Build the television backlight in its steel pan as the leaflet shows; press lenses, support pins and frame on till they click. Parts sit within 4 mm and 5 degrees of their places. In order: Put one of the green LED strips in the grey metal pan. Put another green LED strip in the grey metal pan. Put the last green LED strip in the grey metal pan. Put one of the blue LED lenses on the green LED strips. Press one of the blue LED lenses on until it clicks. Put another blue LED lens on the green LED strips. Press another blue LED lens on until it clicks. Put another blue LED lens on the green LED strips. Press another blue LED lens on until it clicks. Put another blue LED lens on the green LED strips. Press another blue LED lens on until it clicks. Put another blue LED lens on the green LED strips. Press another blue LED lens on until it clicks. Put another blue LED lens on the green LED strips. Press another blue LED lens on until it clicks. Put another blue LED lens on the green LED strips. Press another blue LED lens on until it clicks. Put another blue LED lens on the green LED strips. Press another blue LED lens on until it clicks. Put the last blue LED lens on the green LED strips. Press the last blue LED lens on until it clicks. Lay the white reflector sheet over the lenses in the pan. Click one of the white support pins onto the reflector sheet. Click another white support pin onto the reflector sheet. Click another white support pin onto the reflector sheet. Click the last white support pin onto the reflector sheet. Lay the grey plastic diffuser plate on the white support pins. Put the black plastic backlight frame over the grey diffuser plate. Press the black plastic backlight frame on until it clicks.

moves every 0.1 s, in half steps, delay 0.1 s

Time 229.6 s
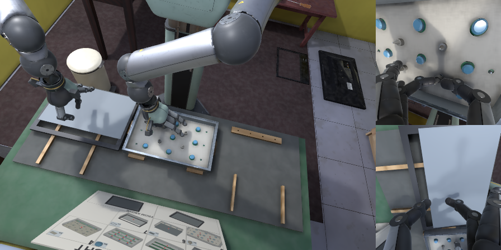C561 R419663348500600500521500598028t500476645i523601631m500522647r477601631e381559403 L496680348530595499407530521007t500513627i523422645m500488632r477421645e534569343

L526430504500496500500e529434502
L534452502502474499500e541464493
L542484501504452498500e542480490
L555500499505440498500e556494483
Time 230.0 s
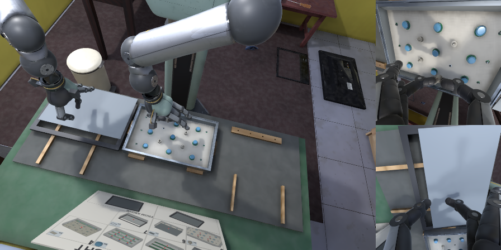C561 R419663349500600500521500598028t500476645i523601631m500522647r477601631e381559403 L501667348530595501406530514007t500513627i523422645m500488633r477421645e539557343

L565502499505438498500e578504478
L571502501504440498500
L571502503504440498500
L572504505505440498500
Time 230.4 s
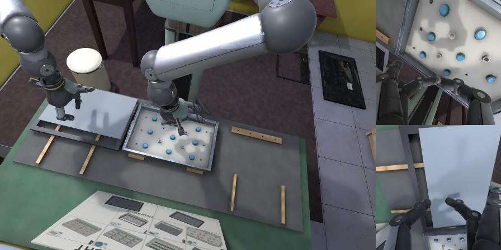C561 R419663348500600500521500598028t500476645i523601631m500522647r477601631e381559403 L514667348527595518409531472007t500513627i523422645m500488633r477422645e555557339

L571504503505440498500
L571504501504442498500
L571502503504440498500
L571502503505440498500
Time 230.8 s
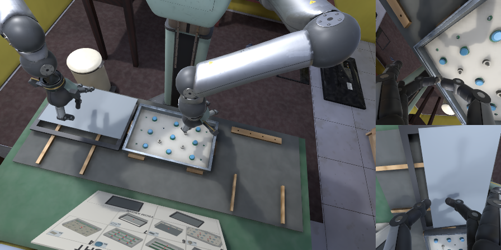C561 R419663348500600500521500598028t500476645i523601631m500522647r477601631e381559403 L529667348517593531432534435007t500513627i523422645m500488633r477422645e579561338

L571502503505440498500
L570502506504442498500
L570504505503440497500
L572504505505440496500
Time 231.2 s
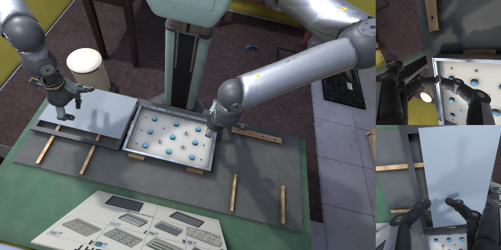C561 R419663348500600500521500598028t500476645i523601631m500522647r477601631e381559403 L546667349500592539473538411007t500513627i523422645m500488633r477421645e610566347

L570502504505442498500
L570502504504440498500
L568504505503440497500
L558504507504440498500
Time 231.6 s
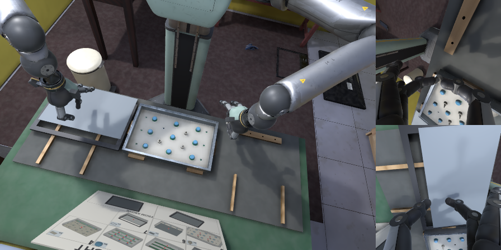C561 R419663348500600500521500598028t500476645i523601631m500522647r477601631e381559403 L561668349483591538516541410007t500513627i523422645m500488633r477422645e630571362

L545508506504444498500
L539524504503464497500
L534540502501484497500
L522546501500494500500
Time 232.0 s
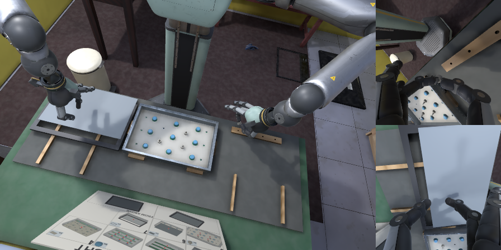C561 R419663349500600500521500598028t500476645i523601631m500522647r477601631e381559403 L570670350473590533544542421007t500513627i523422645m500488633r477422645e639574372

L510542502
L501526502
hold
hold
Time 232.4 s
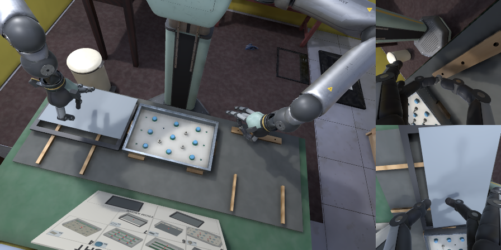C561 R419663348500600500521500598028t500476645i523601631m500522647r477601631e381559403 L572678349472590533547543423007t500513627i523422645m500488633r477422645e639577372

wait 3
L499500503
hold
L498500501
hold
hold
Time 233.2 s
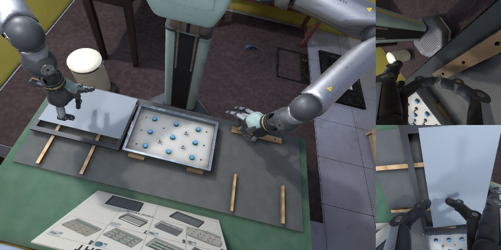C561 R419663348500600500521500598028t500476645i523601631m500522647r477601631e381559403 L572678349472590532547542422007t500513627i523422645m500488633r477422645e639577372

L498508501
L500514500
L500514500
L500510500
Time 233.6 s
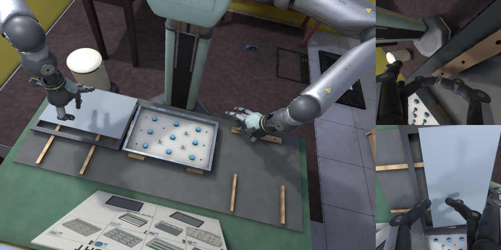C561 R419663348500600500521500598028t500476645i523601631m500522647r477601631e381559403 L572679349472590533546543422007t500513627i523422645m500488633r477422645e639578371

L498508501
L499508503
hold
hold
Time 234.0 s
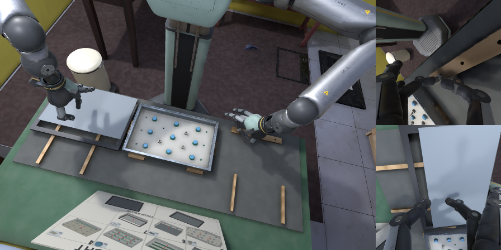C561 R419663348500600500521500598028t500476645i523601631m500522647r477601631e381559403 L572681349472590532546543422007t500513627i523422645m500488633r477422645e638578370

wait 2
L502502504
L502504504
L500506504
hold
